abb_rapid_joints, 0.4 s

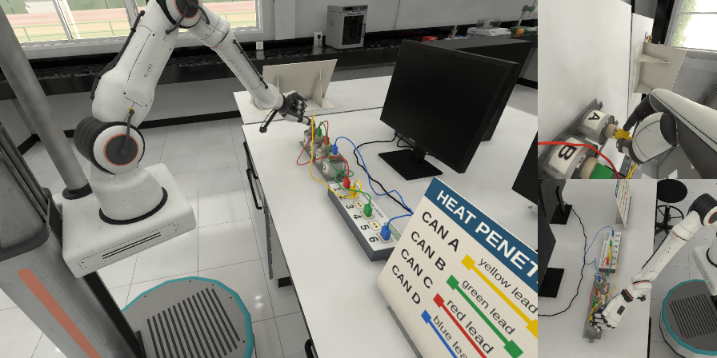R joints -16 36 105 4 -27 -65, 806 183 121, 77 -36 -52, 38 92 -8, 7, tips 23 48 176, 22 88 178, 9 64 89, -14 61 79, -31 59 72. Torso joints 533. Camera 74 -687 590, 42 71 -56, 85 -53 -4
MoveAbsJ [-16.3,36.4,104.8,4.1,-27.3,-64.8], vmax, fine, tool0;
g_MoveTo 6.6;
Set_thumb [23.2,48.2,176.3];
Set_index [22.1,88.4,178.1];
Set_middle [8.8,63.7,89.3];
Set_ring [-14.3,61.2,79.4];
Set_little [-31.4,59.3,72.2];
Set_torso [533.2];

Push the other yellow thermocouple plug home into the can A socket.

MoveAbsJ [-16.3,37.0,104.5,4.3,-27.2,-65.1], vmax, fine, tool0;
g_MoveTo 0.2;
Set_thumb [24.6,70.6,168.8];
Set_index [25.6,63.9,170.1];
Set_middle [9.5,64.0,90.1];
Set_ring [-14.7,61.1,79.3];
Set_little [-30.8,59.2,72.1];
